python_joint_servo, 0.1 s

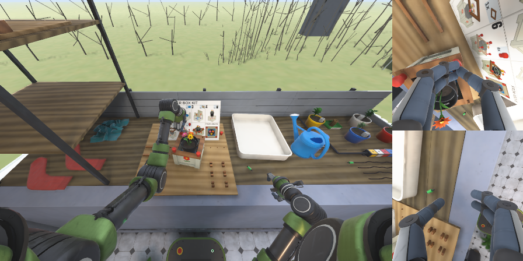R joints 46 -23 142 43 -75 119, 371 -389 124, 37 -18 -91, -90 -29 -31, 49, tips 0 -34 145, 12 33 146, -12 33 146. L joints -8 40 81 16 -84 158, 717 96 191, 1 0 -100, 83 -55 1, 0, tips 0 6 144, 12 -5 144, -12 -5 145. Torso joints 711. Base. Head 0 46. Camera 111 -1 798, 70 0 -72, 0 -100 0
right.servo_j([0.800, -0.399, 2.479, 0.744, -1.317, 2.073])
right.gripper.move(0.049)
right.move_thumb(0.000, -0.034, 0.145)
right.move_index(0.012, 0.033, 0.146)
right.move_middle(-0.012, 0.033, 0.146)
left.servo_j([-0.146, 0.697, 1.417, 0.281, -1.462, 2.763])
left.gripper.move(0.000)
left.move_thumb(0.000, 0.006, 0.144)
left.move_index(0.012, -0.005, 0.144)
left.move_middle(-0.012, -0.005, 0.145)
torso.move(0.711)
base.move(0.000, 0.000, 0.000)
head.move(-0.001, 0.798)

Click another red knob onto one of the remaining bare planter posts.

right.servo_j([0.804, -0.401, 2.483, 0.746, -1.320, 2.071])
right.move_index(0.012, 0.033, 0.147)
right.move_middle(-0.012, 0.033, 0.147)
left.servo_j([-0.146, 0.701, 1.429, 0.281, -1.481, 2.769])
left.gripper.move(0.026)
left.move_thumb(0.000, 0.023, 0.145)
left.move_index(0.012, -0.024, 0.146)
left.move_middle(-0.012, -0.023, 0.146)
